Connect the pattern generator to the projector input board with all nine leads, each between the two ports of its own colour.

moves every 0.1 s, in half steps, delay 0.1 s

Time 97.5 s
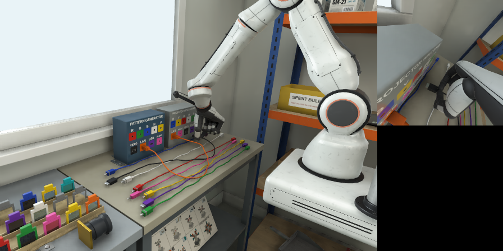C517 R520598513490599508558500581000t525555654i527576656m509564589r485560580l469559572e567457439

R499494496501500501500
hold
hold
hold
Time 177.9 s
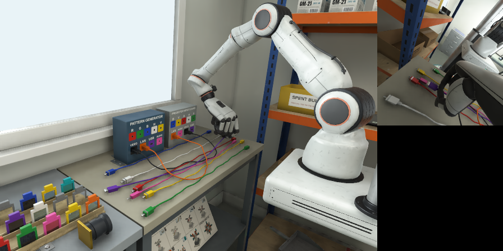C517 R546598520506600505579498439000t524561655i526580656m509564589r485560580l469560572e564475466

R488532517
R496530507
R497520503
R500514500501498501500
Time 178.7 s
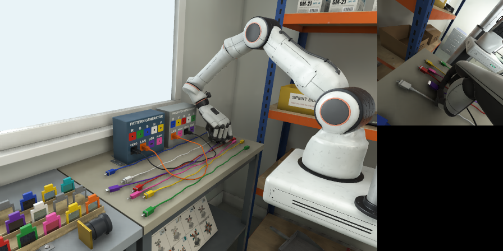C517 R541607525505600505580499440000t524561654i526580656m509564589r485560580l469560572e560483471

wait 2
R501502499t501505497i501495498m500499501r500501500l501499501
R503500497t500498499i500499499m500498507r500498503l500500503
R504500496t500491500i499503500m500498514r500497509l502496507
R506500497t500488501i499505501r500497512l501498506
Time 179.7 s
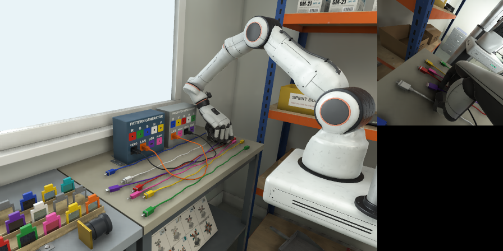C517 R542607525505600505580499440003t524549654i525584656m509562603r486557593l469557580e561483470

Ri499503501l501500502
Rt500499501l501500502
hold
Rt500500501l500499502
Rt500502500i500499500r500500499
R501502499500498500500t501505498i501496498m500500497r500500496l501500499
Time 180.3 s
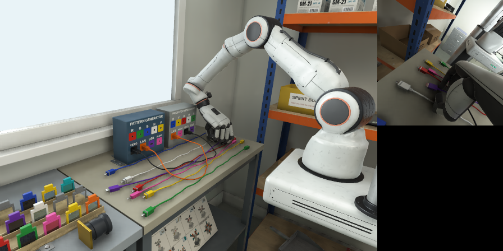C517 R542607525505600506580499440005t524547655i525586656m509562605r486557594l469556584e561483470

R504502499500494500500t501508497i501493497m500499495l501501496
R504500499500492500500r500500496
R504498499500490500500t499498502i499503502m499500503r500500503l500500502
R504498499500492500500t499495502m500500503r500500503l500500502
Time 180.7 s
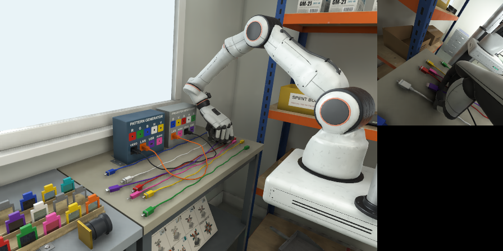C517 R543607525505600506583499444000t525554652i526579654m509561601r486557590l470557581e561482470

R504500499m500500503l500500503
Rt500497501m500501502r500500501l500499502
R503502500
Rt500498501
Ri500502501l501500500
hold
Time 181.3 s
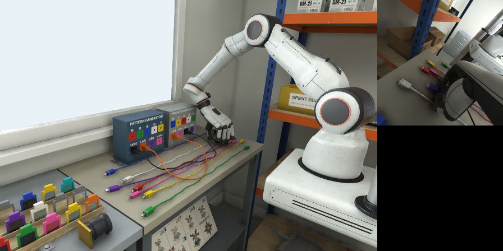C517 R543607525505600506584499446003t524549654i526584656m509562605r486557594l470555585e561482469

Ri499502502
Rt500502501i499499501
Rt500505501i500496501
hold
Rt500504500i500495500
Rt500503500i500495500
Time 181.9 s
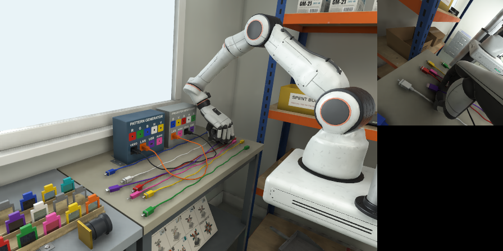C517 R543607525505600506584499446000t524554655i526581656m509562605r486557594l470555585e561482469

Rt500503500
Rt500498500i500501500
Rt500501499i500498499m500500499r500500499l500500499
Rt501504498i501495498m500500496r500500496l500500497
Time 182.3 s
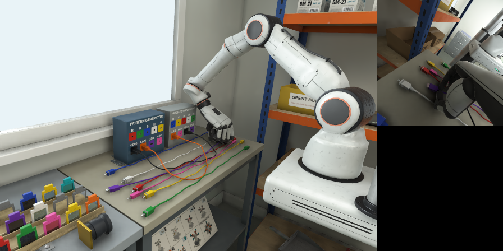C517 R543607525505600506584499446000t524555654i526579656m509562605r486557594l470555585e561482469

Rt501506498i501494498m500499495l501500496
Rm500500495r500500496l501501496
Rm500500495r500500496l501501496
Rm500500496r500500496
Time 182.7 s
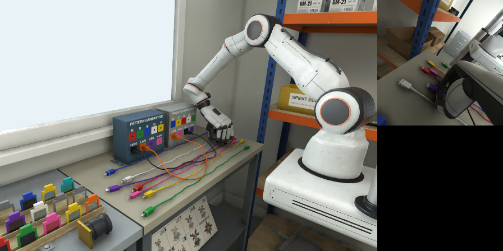C517 R543607525505600506584499446000t525555654i526577656m509562600r486557589l470556580e561482469

Rm500500496r500501496l501501497
Rm500500496r500501496l500501497
R501500499
R501486499m500500496r500501496l500501497
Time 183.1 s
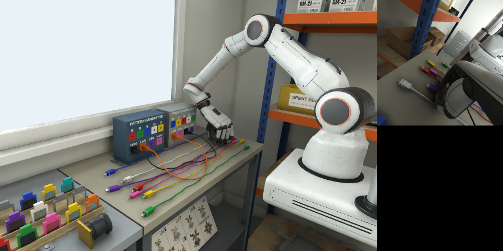C517 R543607525505600506584499446000t525555654i526577656m509562594r486557584l470557576e561482469

R501470499500498500500
R502456496501494501500i501495498m500501497r499501497l500501497
R500454494501486501500m500502498r499502498l500501498
R497464491501478499500
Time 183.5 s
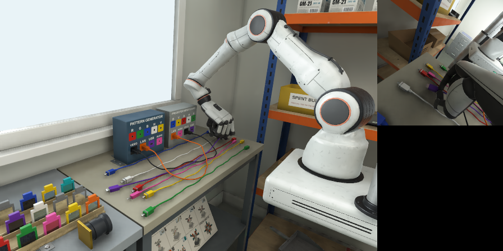C517 R543599524503600507587500451000t525555654i526577656m509563590r486559580l469559573e563476466

R495476488501470499500
R496484487503466500500m500501499r500502499
R498484489503464500500
R496482487504462499500
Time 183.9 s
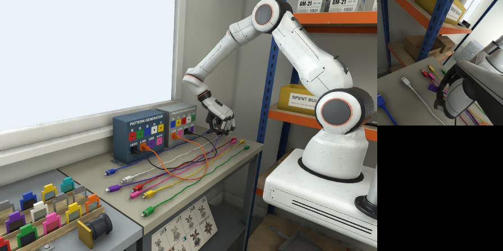C517 R542596522502600508596501471000t525555654i526577656m509564589r486560579l469559572e563471460

R496482487504462499500
R495484486503464500500
R496486487503464500500
R498488486503464500500
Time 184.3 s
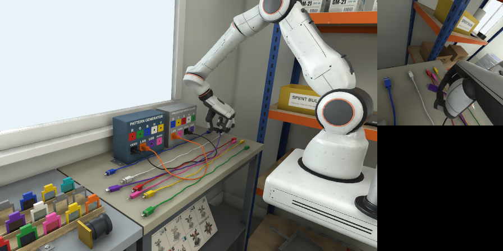C517 R541592520499599511600501500000t525555654i526577656m509565589r486561579l469559572e566464452

R498492486503464500500
R496494487503464500500
R496496487503464500500
R495498486503464500500
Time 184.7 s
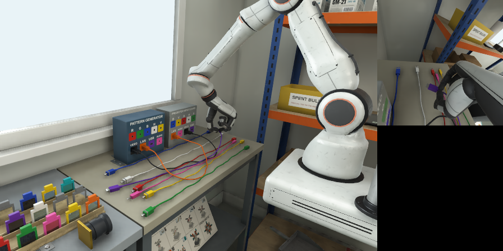C517 R539591517495599512596501528000t525555654i526577656m509565589r486561579l469559572e569458445

R495502486503462500500
R496504487504462502500
R493504487504464502500
R486506491503464500500
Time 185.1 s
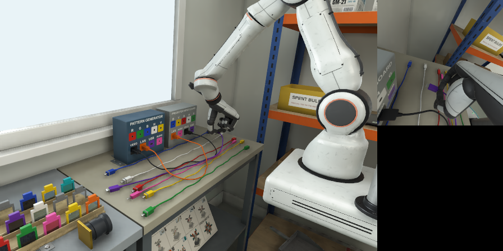C517 R538592514491599512584501555000t525555654i526577656m509565589r486561579l469559572e573454439

R479510501503466500500
R464516517503474500500
R452516531503484500500
R458512531
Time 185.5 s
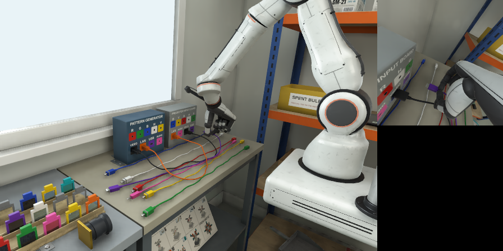C517 R531595516489599511569500572000t525555654i526577656m509565589r486561579l469559572e573454438

R474508522
R490502510
R499498501
hold
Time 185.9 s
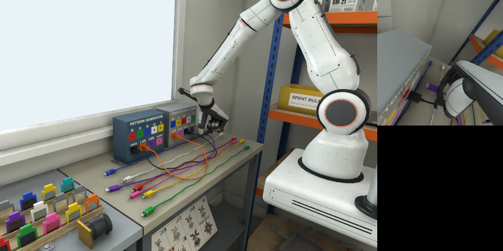C517 R526597520489599511568499573000t525555654i526577656m509565589r486561579l469559572e568457442

hold
R493498510
R482496519
R480496519
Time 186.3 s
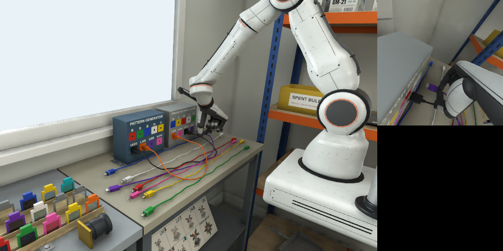C517 R524596522489599511568499573000t525555654i526577656m509565589r486561579l469559572e568458442

R482498516
R488498511
R491498508
R493498507
